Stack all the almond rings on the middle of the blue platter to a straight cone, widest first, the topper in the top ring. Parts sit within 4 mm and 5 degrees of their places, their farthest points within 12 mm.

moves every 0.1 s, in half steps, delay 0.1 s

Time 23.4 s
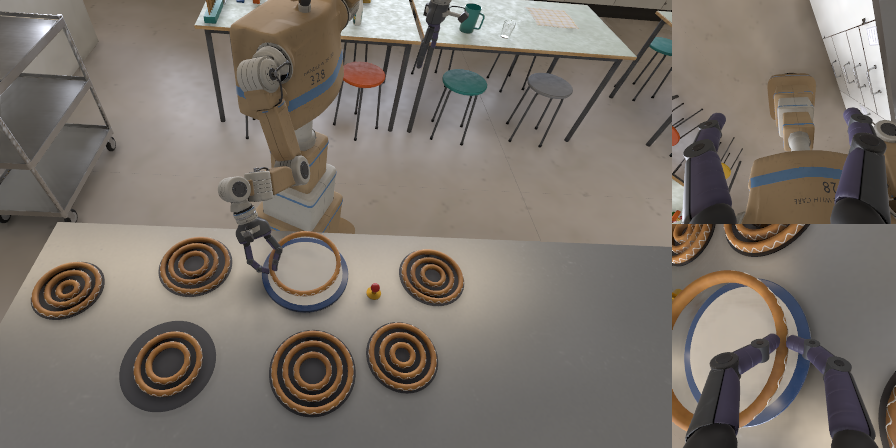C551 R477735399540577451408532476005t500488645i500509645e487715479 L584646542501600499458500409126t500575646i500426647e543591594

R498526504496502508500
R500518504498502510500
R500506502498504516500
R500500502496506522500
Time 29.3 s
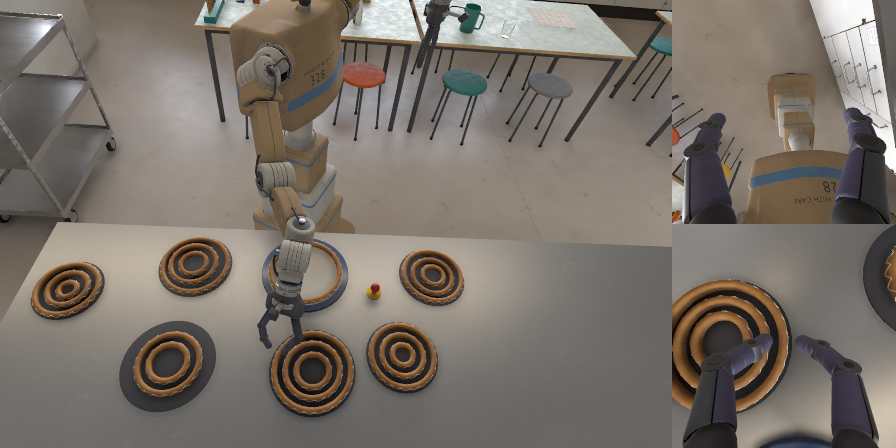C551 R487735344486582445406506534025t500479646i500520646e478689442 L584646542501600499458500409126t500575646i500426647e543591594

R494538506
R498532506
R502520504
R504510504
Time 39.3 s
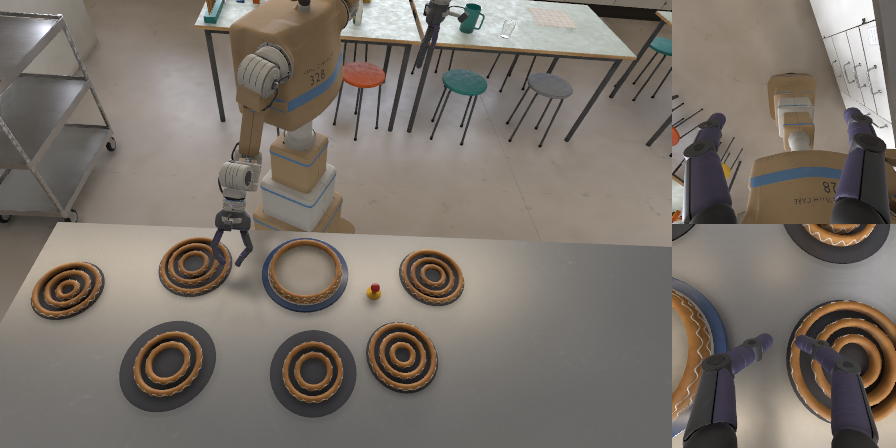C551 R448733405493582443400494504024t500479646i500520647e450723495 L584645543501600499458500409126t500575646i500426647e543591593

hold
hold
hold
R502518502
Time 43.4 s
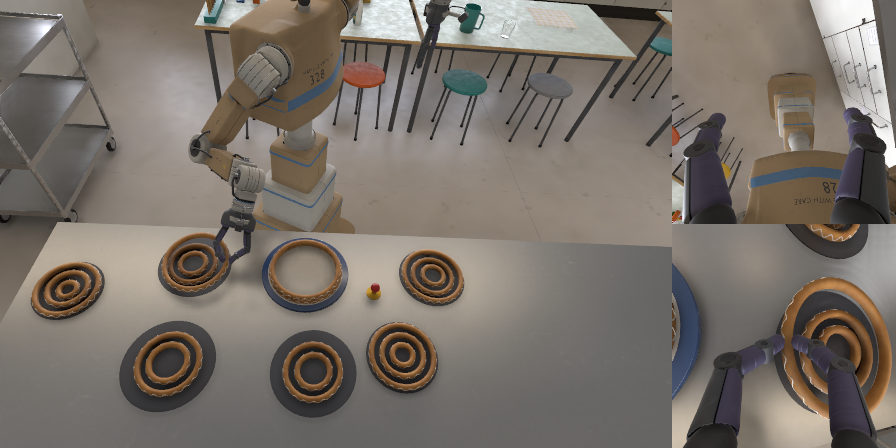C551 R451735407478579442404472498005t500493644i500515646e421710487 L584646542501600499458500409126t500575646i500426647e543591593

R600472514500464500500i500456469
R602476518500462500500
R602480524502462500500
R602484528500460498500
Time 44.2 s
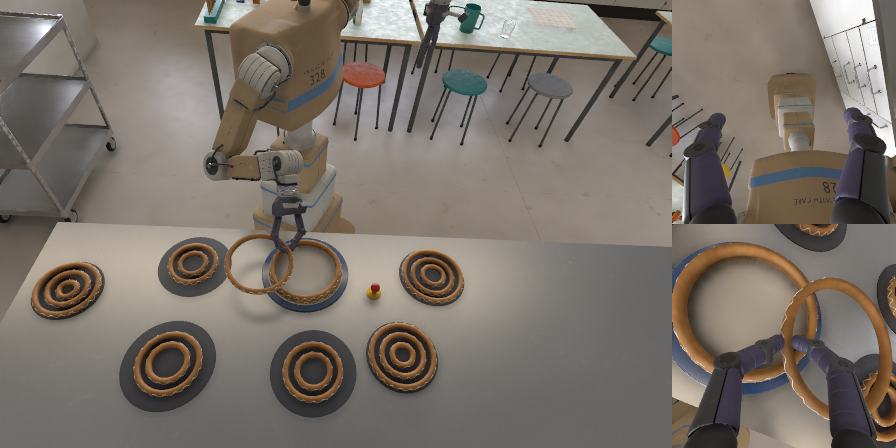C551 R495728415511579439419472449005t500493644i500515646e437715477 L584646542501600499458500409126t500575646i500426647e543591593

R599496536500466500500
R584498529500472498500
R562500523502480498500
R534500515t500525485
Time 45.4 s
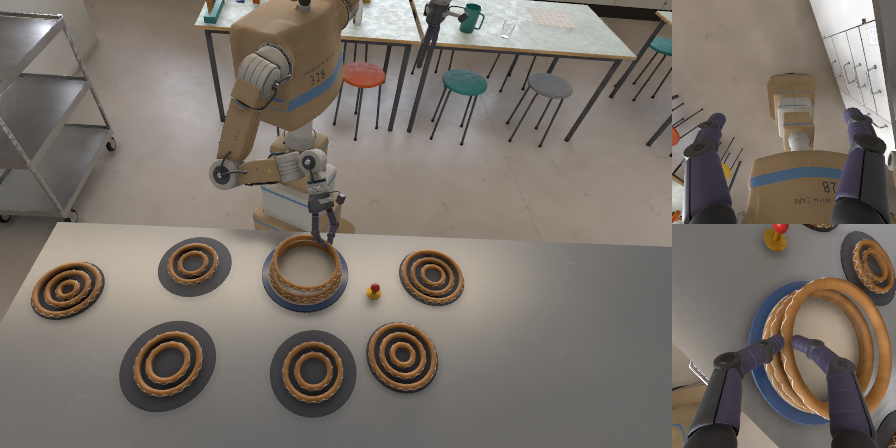C551 R516734423524575438434466433005t500493644i500515646e438711469 L584646542501600499458500409126t500575646i500426647e543591593

R498500498520494484500
R492498496524494482500t500524486i500456468
R490502496526492482500
R494504500524492482500
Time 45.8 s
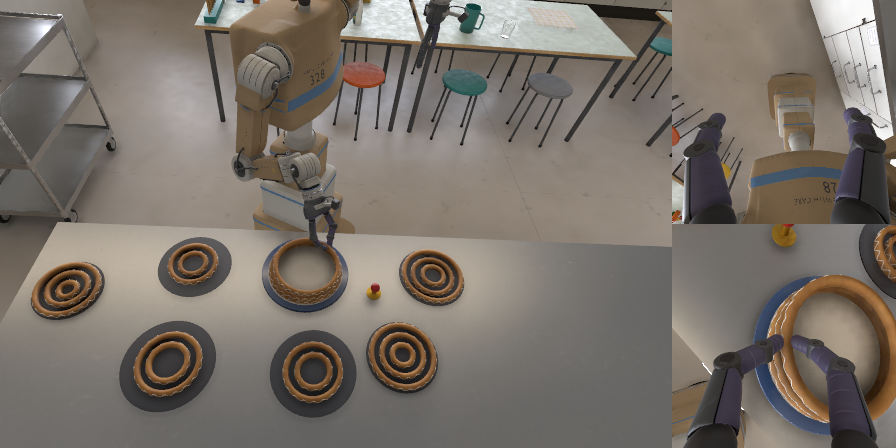C551 R516735423536580452435485426005t500492645i500514646e466724499 L584646543501600499458500409126t500575646i500426647e543591593

R496504500520494484500t500527484
R496500500510498492500t500527483i500459470
R496496502
hold
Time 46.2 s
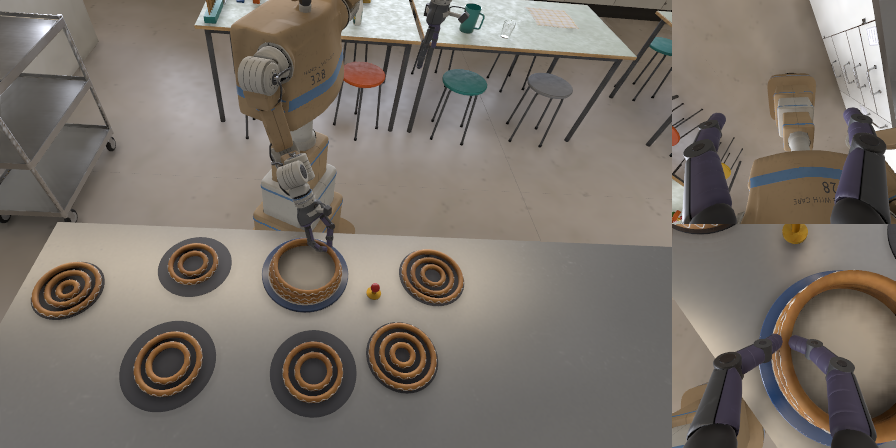C551 R516736423545581463437500422005t500491645i500512645e479722501 L584646542501600499458500409126t500575646i500426647e542591593

hold
Rt500522488i500468481
Rt500508497i500488495
Rt500499500i500501500
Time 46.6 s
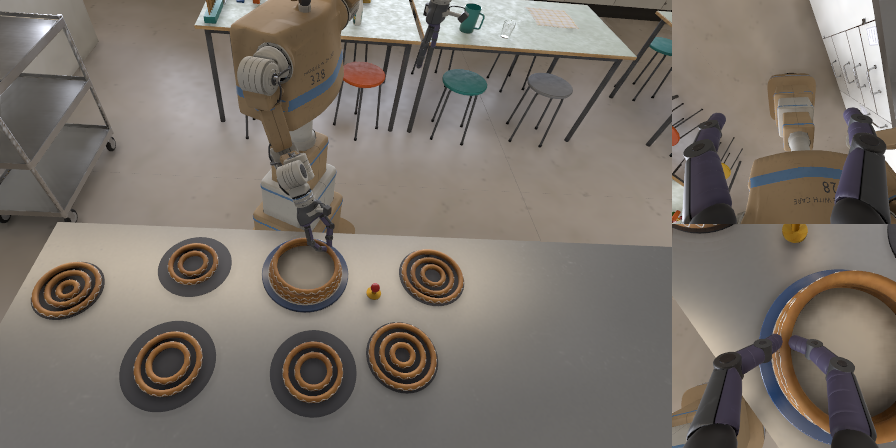C551 R516736423545582463437499422005t500490646i500513645e479722501 L584646542501600499458500409126t500575646i500426647e543591593

Rt500497500i500503500
Rt500495499i500504500
Rt500488499i500510500
Rt500488500i500511501
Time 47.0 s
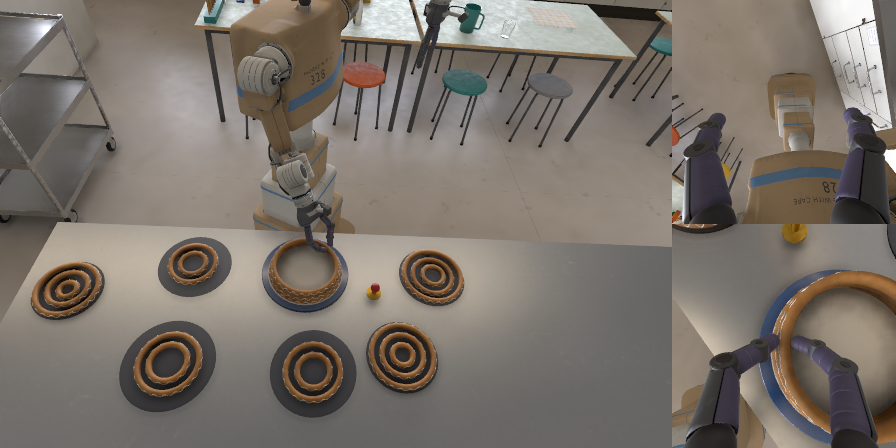C551 R516736423545582463437499422016t500484645i500517645e479722501 L584646542501600499458500409126t500575646i500426647e543591593

Rt500492501i500505501
Rt500498501
hold
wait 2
R500476502500498500500t500501500
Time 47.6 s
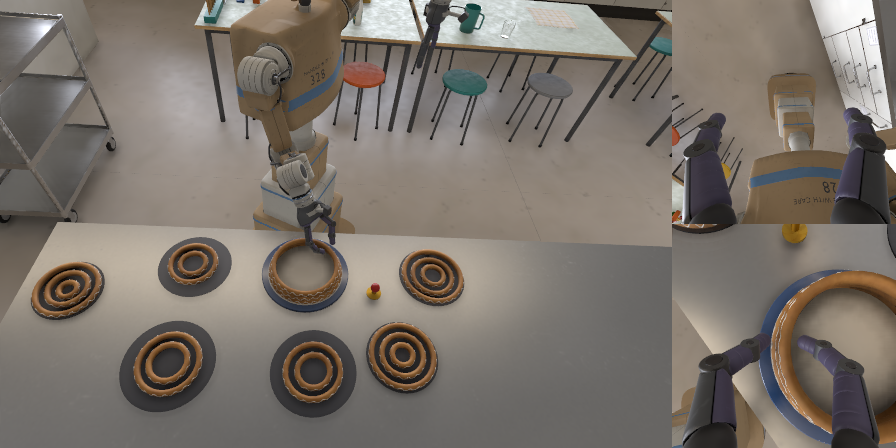C551 R516736423545582463437499422029t500477646i500523646e479722501 L584646542501600499458500409126t500575646i500426647e543591593

R508454502500496500500t500507498i500492498
R538448503500490502500t500502500i500498500
R570456503500484502500t500508498i500489497
R592468503498482500500t500498501i500502501
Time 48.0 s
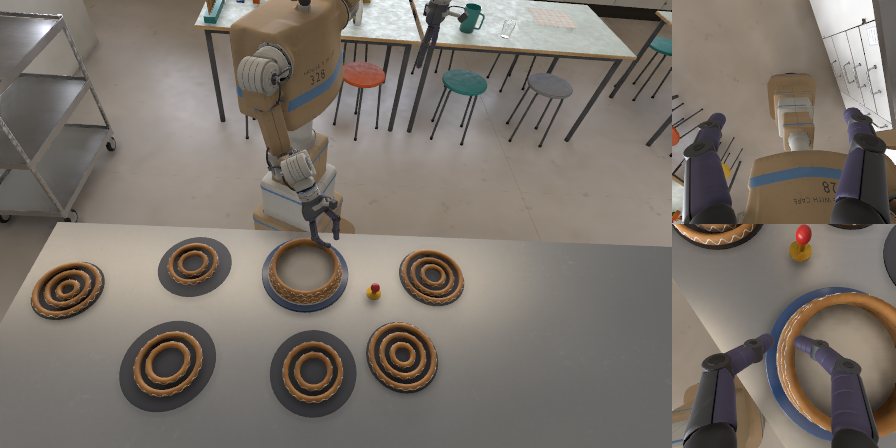C551 R524727423546582466442499418020t500481645i500518646e479721491 L584646542501600499458500409126t500575646i500426647e543591593

R602480506498480500500
R606488508498478500500
R606492508498478500500
R604496510498480500500
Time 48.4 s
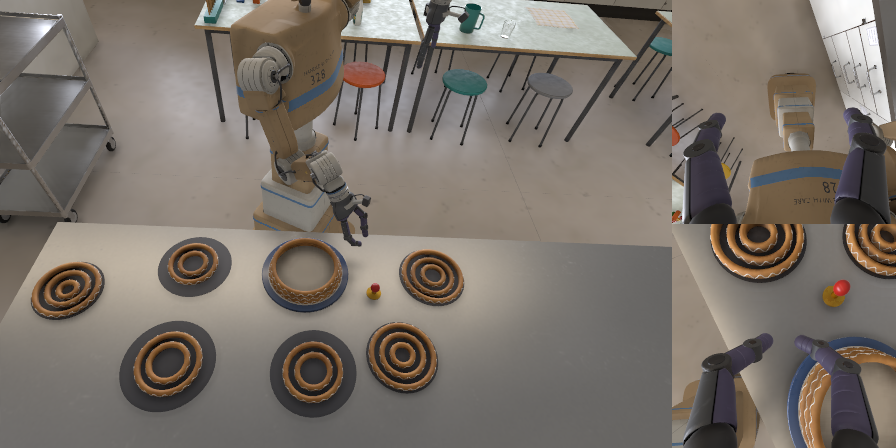C551 R545725424549582472455497411024t500480646i500520646e488717486 L584646542501600499458500409126t500575646i500426647e543591594

R606500512498480498500
R606504512496480498500
R606504514496480498500
R606506516498478500500
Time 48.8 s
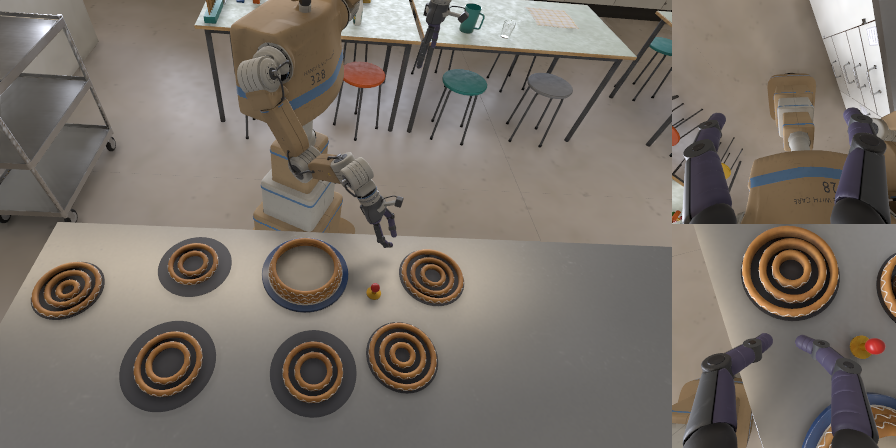C551 R568726425553582478468495405024t500479646i500520646e500711484 L584646542501600499458500409126t500575646i500426647e542591594

R604510518498478500500
R602514520496480498500
R596518519496480498500
R578524519498484498500
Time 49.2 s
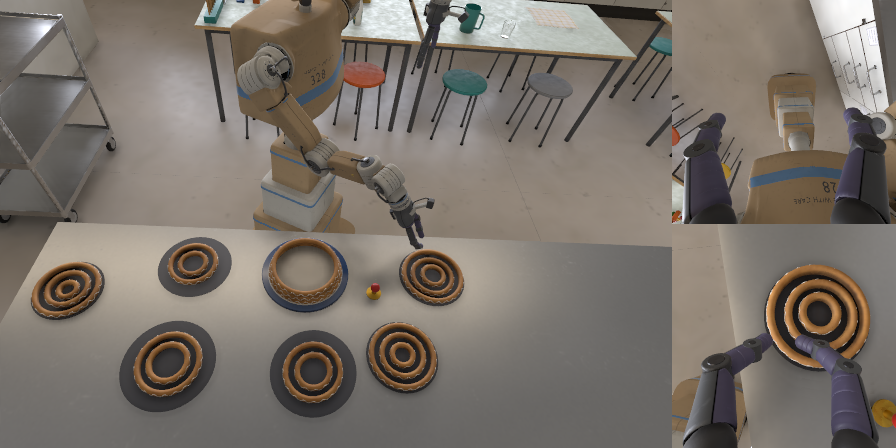C551 R590730429555582485482494402024t500479646i500520646e511701483 L584646542501600499458500409126t500575646i500426647e542591594

R554524515498488498500
R528516510498492498500
R510504508
hold
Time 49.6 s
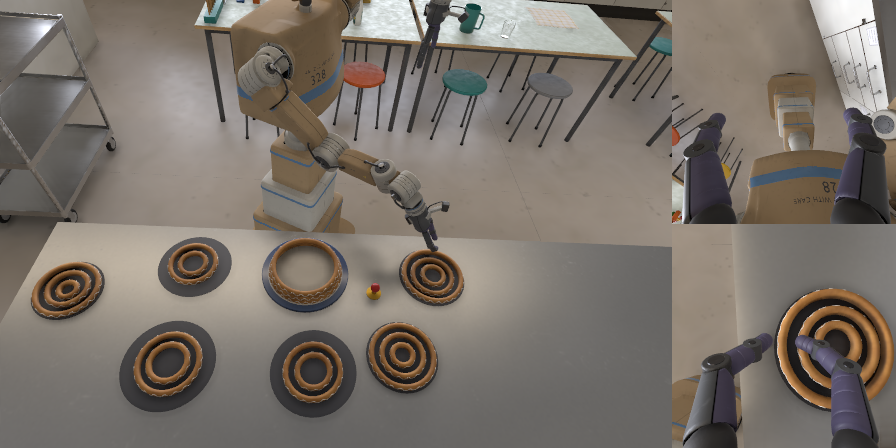C551 R597734430556582488488493401024t500479646i500520646e515698483 L584646542501600499458500409126t500575646i500426647e542591594

hold
hold
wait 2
R496496504
hold
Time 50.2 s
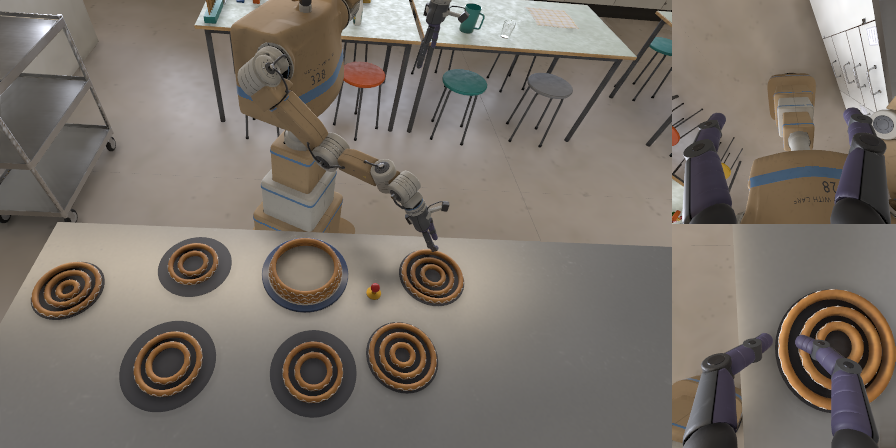C551 R597734430556582488488493401024t500479646i500520646e515698483 L584646542501600499458500409126t500575646i500426647e542591594

hold
hold
R500516504
R498536506
R498542506
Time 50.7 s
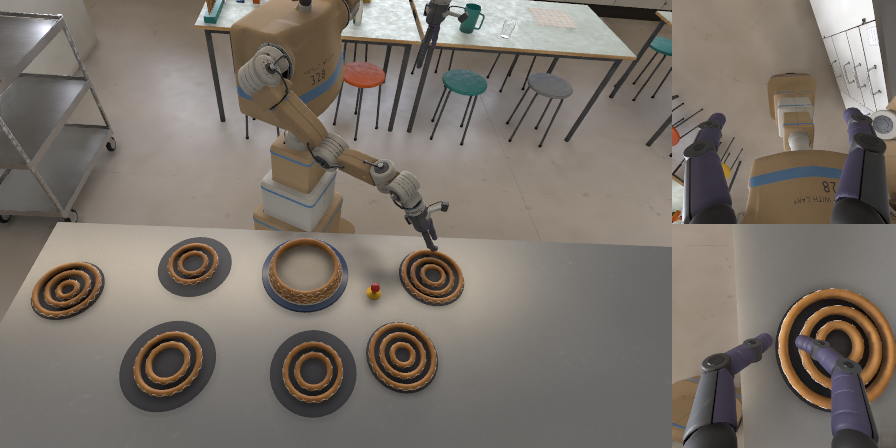C551 R597737431556582488488493401024t500479646i500520646e514699484 L584646542501600499458500409126t500575646i500426647e542591594

R498532502
R498520500
R496512498
R498508500
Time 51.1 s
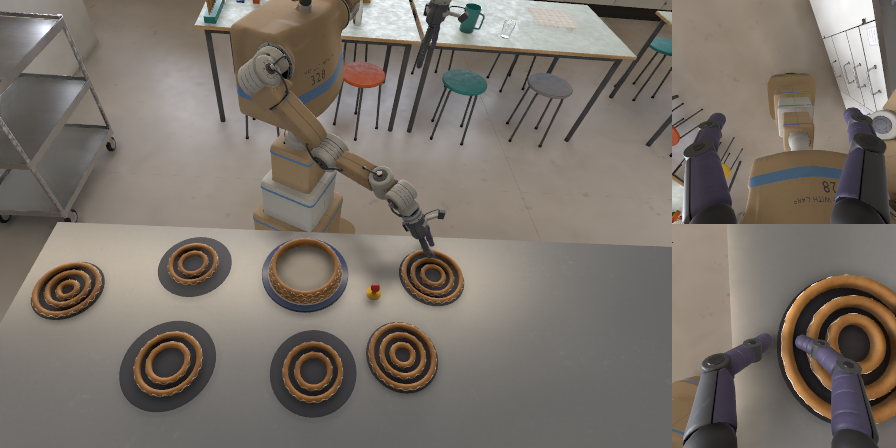C551 R597744431556582488488493401024t500479646i500520646e514699484 L584646542501600499458500409126t500575646i500426647e542591594

R498506502
hold
Rt500499500
hold
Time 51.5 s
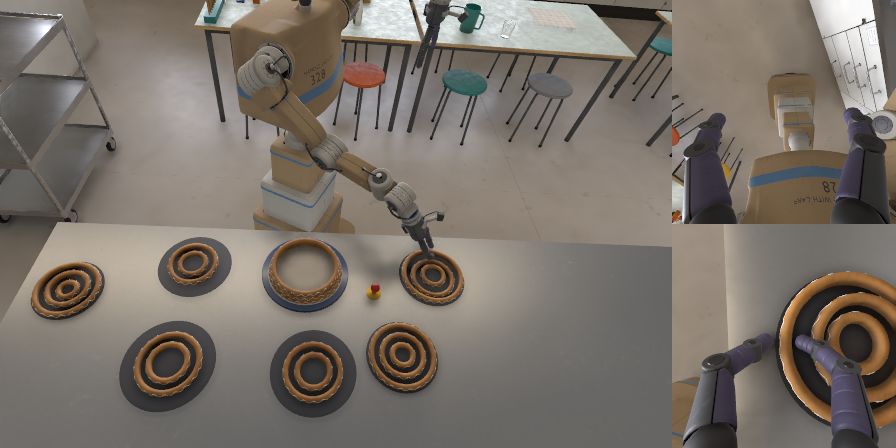C551 R597744430556582488488493401024t500480646i500520646e514699484 L584646543501600499458500409126t500575646i500426647e542591594

Rt500504500i500496500
hold
Ri500496500
R498502504t500505500i500495500
Rt500505500
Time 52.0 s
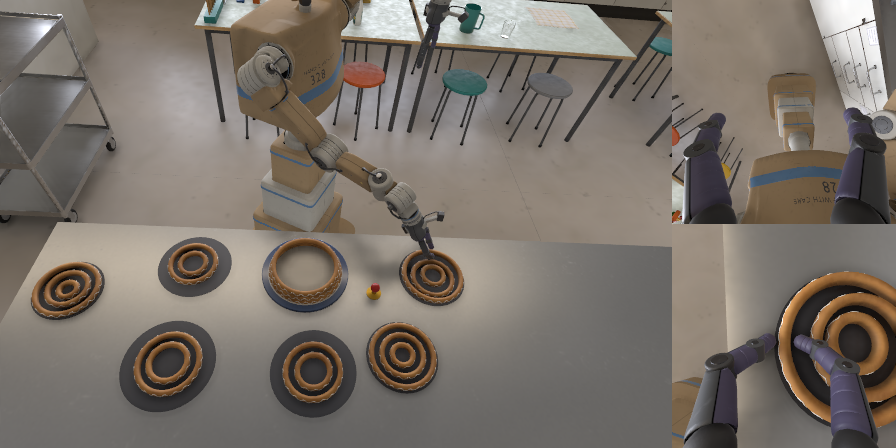C551 R597744430556582487488493401018t500484646i500519646e514699484 L584646542501600499458500409126t500575646i500426647e542591593

Ri500495500
Rt500505500i500495500
Rt500505500i500495500
R498504506t500501500i500494500
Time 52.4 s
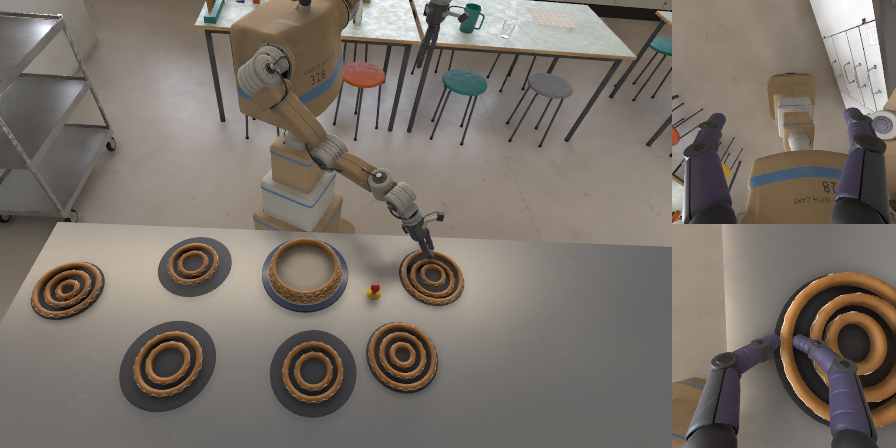C551 R597744430556582487488493401012t500489646i500517647e514699484 L584646542501600499458500409126t500575646i500426647e542591593

Rt500510495i500482493
Rt500521487i500466481
Rt500530480i500456469
Ri500458471
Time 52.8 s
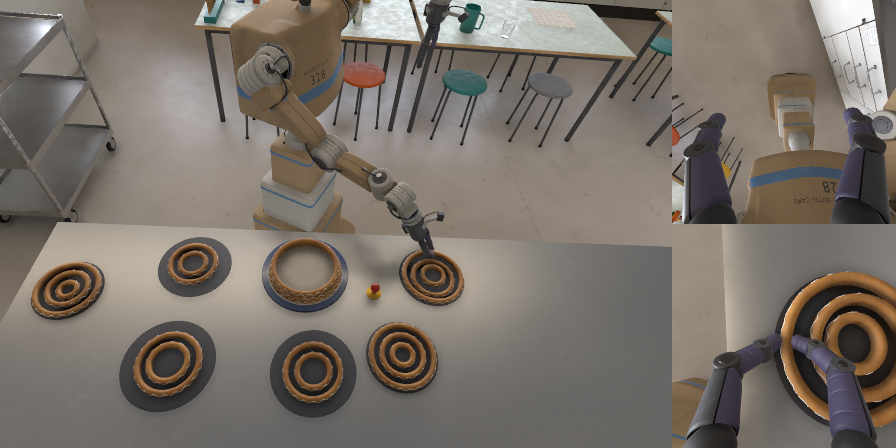C551 R597744430556582487488493401006t500491645i500514645e514699484 L584646542501600499458500409126t500575646i500426647e542591593

hold
hold
R496492504496500502500
R498484504490500502500
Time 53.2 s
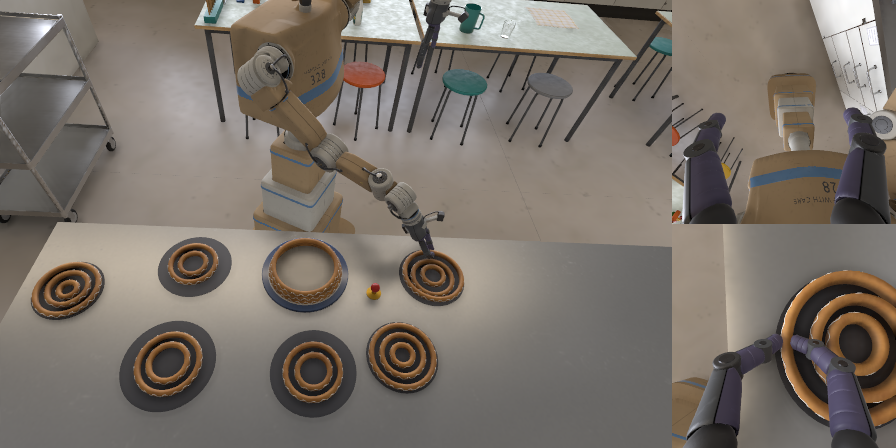C551 R597744430556582486488492401005t500492644i500513645e513700484 L584646542501600499458500409126t500575646i500426647e542591593

R500478502488500500500t500526484i500461475
R498474504488500500500t500520489i500468482
R498474504488500502500t500514494i500475488
R498476504488500502500t500511495i500478490
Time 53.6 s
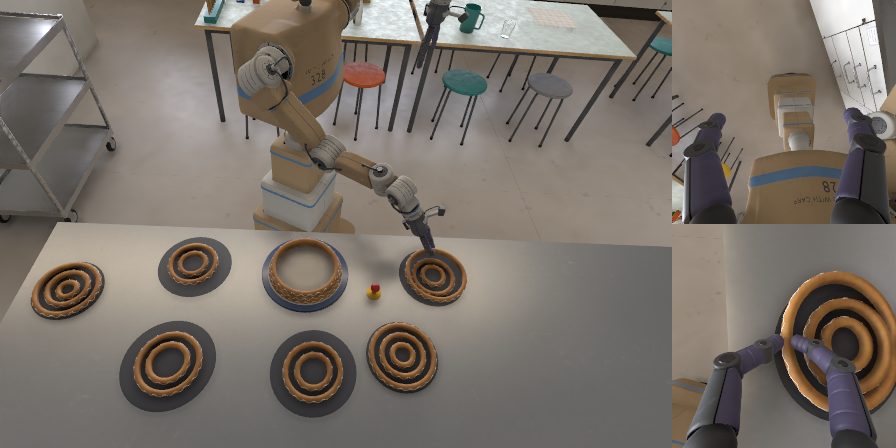C551 R597740430555581479488483402006t500492644i500515646e512701485 L584646542501600499458500409126t500575646i500426647e542591594

R500472504488500502500t500514493i500473486
R498466502490500502500t500517491i500469482
R482450486t500520489i500465479
R460436471498504500500t500522487i500461475
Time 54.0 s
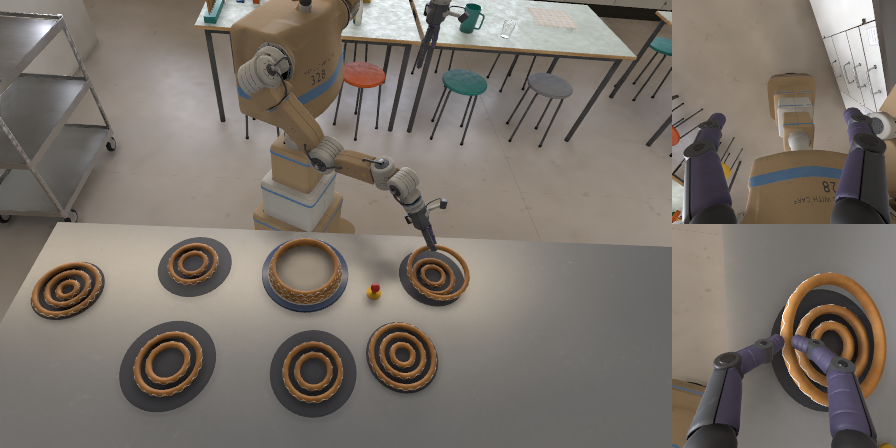C551 R596733429554580474488477403005t500493644i500515647e511702483 L584646542501600499458500409126t500575646i500426647e542591594

R431442465498510498500t500524485i500458471
R408460469498514500500t500525484i500456469
R396472474500520500500
R392478480500524500500
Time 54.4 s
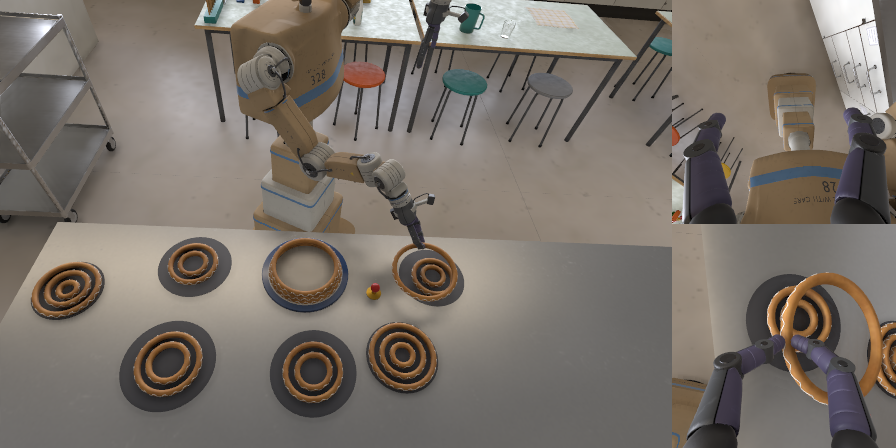C551 R578724421552579468478476405004t500493644i500515646e502708480 L584646542501600499458500409126t500575646i500426647e542591594

R390486488500526502500
R388490492500530502500
R390492498500532502500
R388494502500534500500e399516460
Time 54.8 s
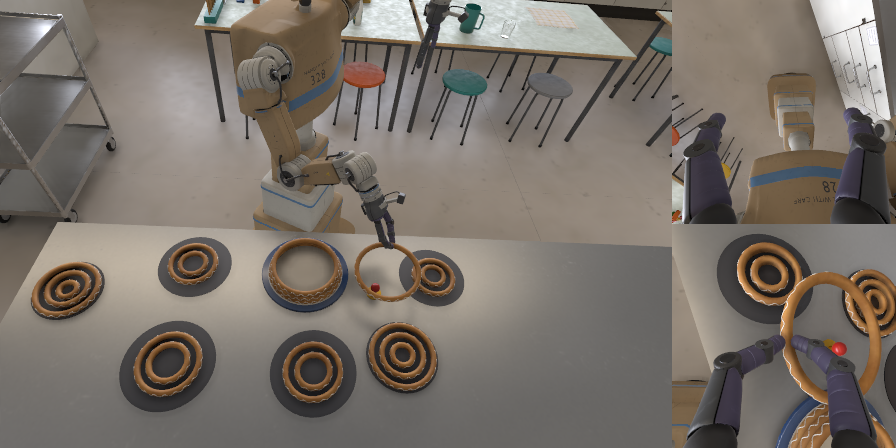C551 R555722419544579458459476412004t500494643i500515646e483714472 L584646542501600499458500409126t500575646i500426647e542591594

R388498506500534500500
R386500508500536502500
R390502510502534502500
R394506512502532502500t500524486i500456468
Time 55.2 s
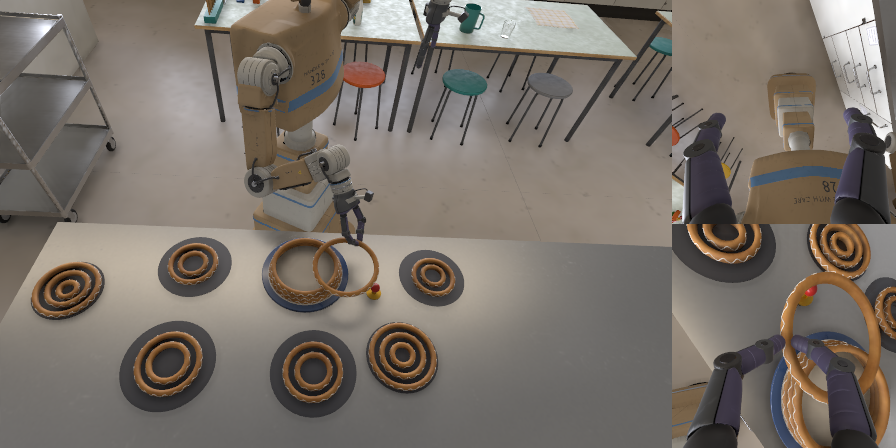C551 R532722420533579449439477424004t500494643i500515646e460714464 L584645542501600499458500409126t500575646i500426647e543591594

R412508511500526502500
R430510509500522502500
R462506505
hold
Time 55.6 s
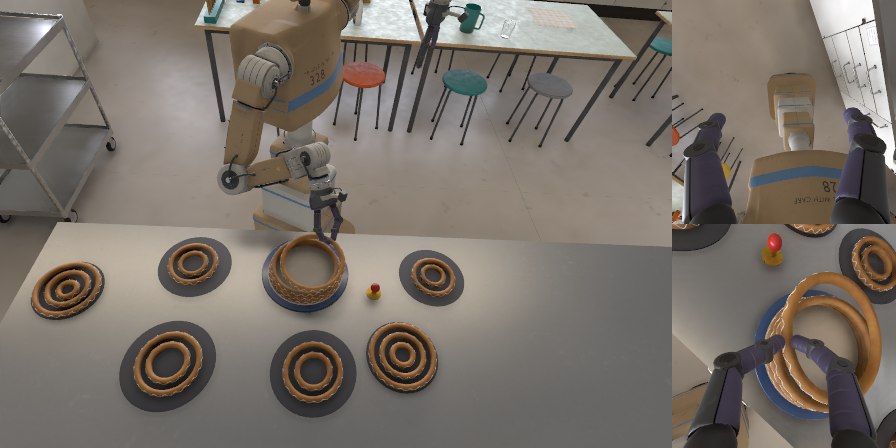C551 R517725421525580445429477434004t500493644i500514646e446710462 L584645542501600499458500409126t500575646i500426647e543591593

hold
hold
hold
hold
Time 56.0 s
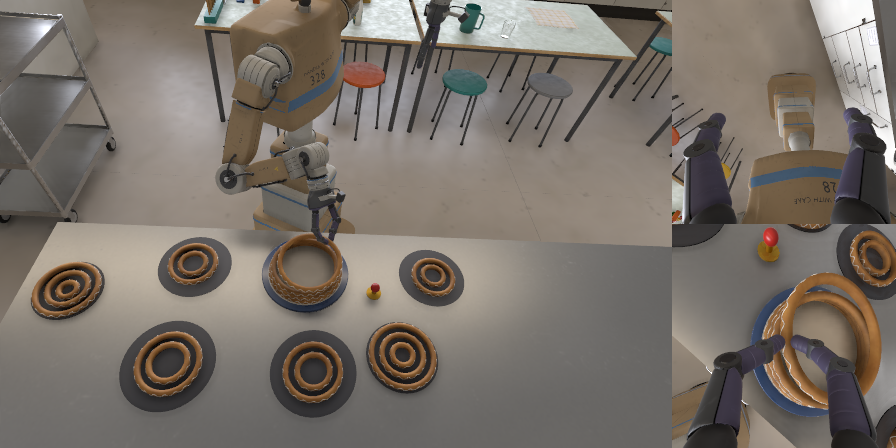C551 R517725421525580445429477434004t500493644i500514646e446710462 L584646542501600499458500409126t500575646i500426647e543591593

R494504510492502508500
R490514518486502514500
R488522516484500516500
R492528514488498514500
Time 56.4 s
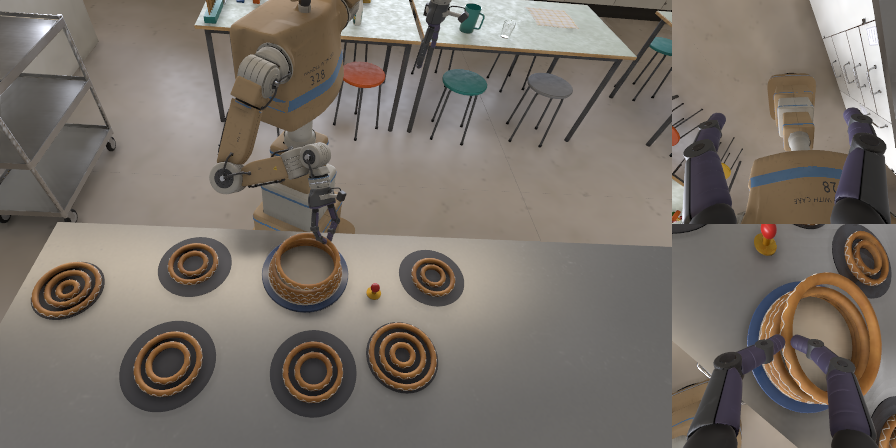C551 R515728423518577439430466437004t500493644i500514646e441704456 L584646542501600499458500409126t500575646i500426647e543591593

R496524508496498506500
R498512504506496496500t500524486i500456467
R498502502516492484500
R494498500520492476500
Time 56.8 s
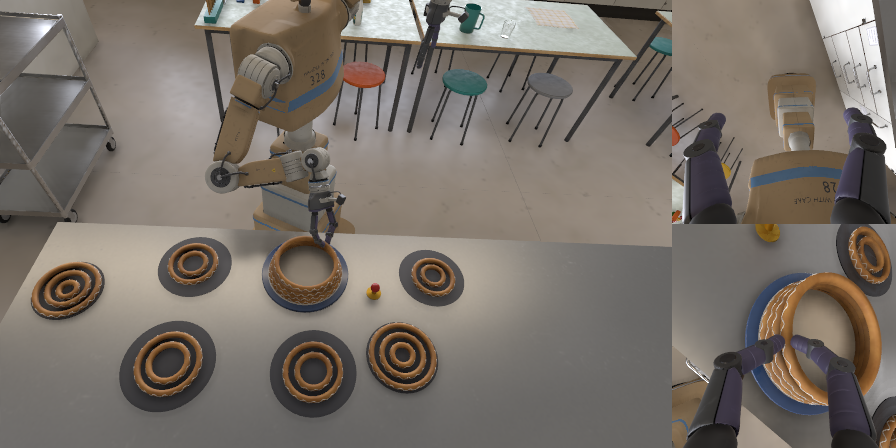C551 R515732424522579442432470433004t500493644i500514646e440707461 L584646542501600499458500409126t500575646i500426647e543591594

R490498494522492474500
R490498494522492476500
R494502498520492480500
R496502498516494484500
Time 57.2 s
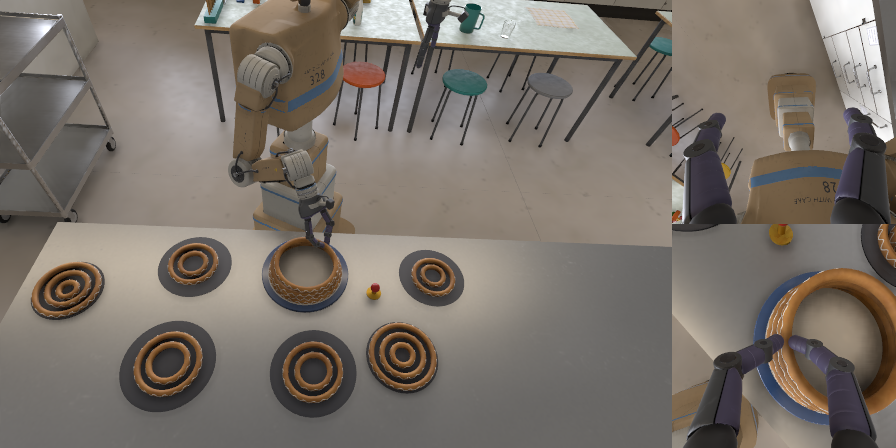C551 R514732423539582458433494426004t500492645i500512645e456722485 L584646543501600499458500409126t500575646i500426647e543591593

R496500500508496490500t500526484i500459470
R498498502
hold
hold
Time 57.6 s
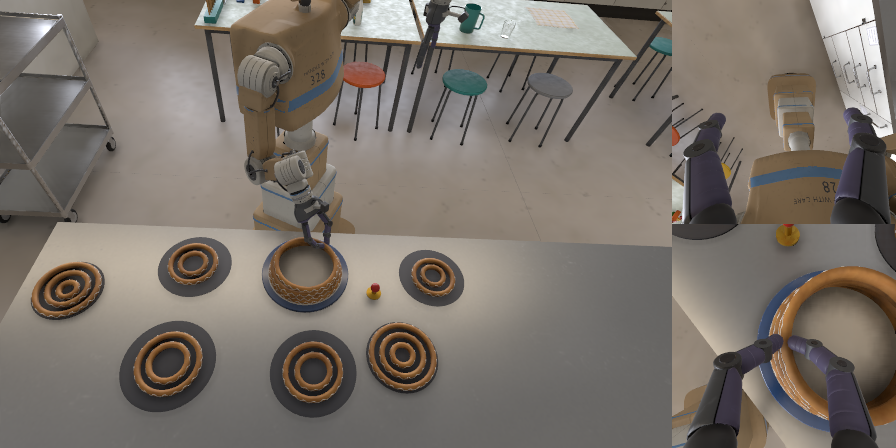C551 R514732423543582462434499425004t500491645i500512645e461723487 L584646542501600499458500409126t500575646i500426647e542591593

R498496502t500526484i500462473
Rt500527483i500460471
R500496504t500525485i500462474
R500496506t500517491i500473485
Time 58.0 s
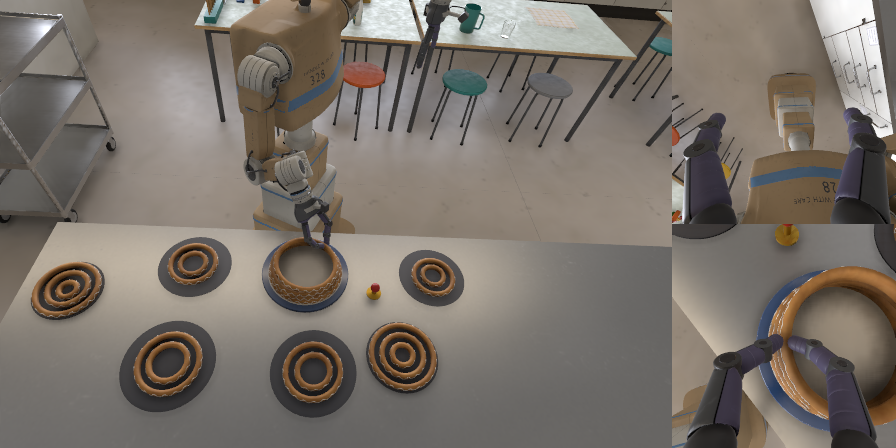C551 R514732423543582462434499425004t500491645i500512645e461723487 L584646542501600499458500409126t500575646i500426647e543591593

Rt500506497i500490496
Rt500499500i500501500
Rt500497500i500503500
Rt500496500i500504500
Rt500488500i500510501
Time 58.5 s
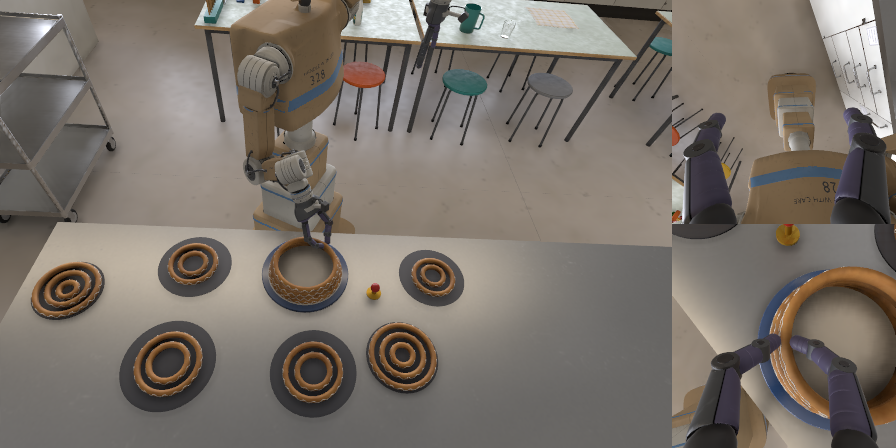C551 R514732423543582462434499425011t500488646i500515645e461723487 L584646542501600499458500409126t500575646i500426647e543591593

Rt500488500i500512501
Rt500492500i500506501
hold
hold
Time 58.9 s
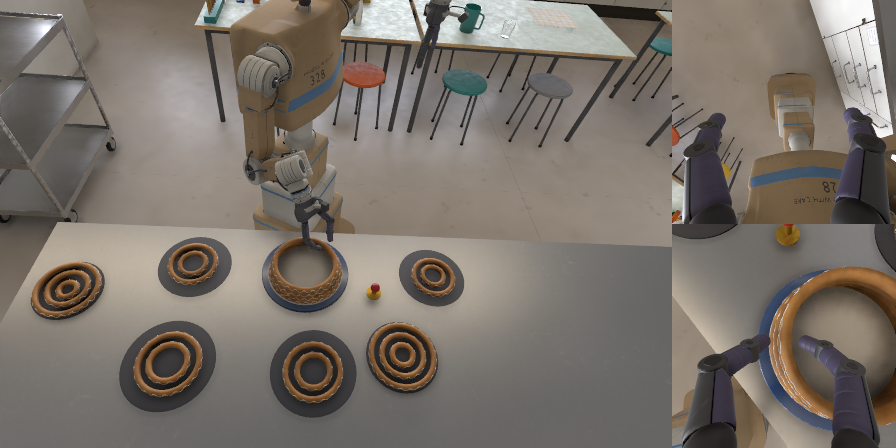C551 R514732423543582462434499425030t500477646i500523646e461723487 L584646542501600499458500409126t500575646i500426647e543591593

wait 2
R500474500t500487500i500513500
R504454492500504500500t500475500i500525500
R519454462500508500500t500465500i500535500
R535462431500512498500t500462500i500539500
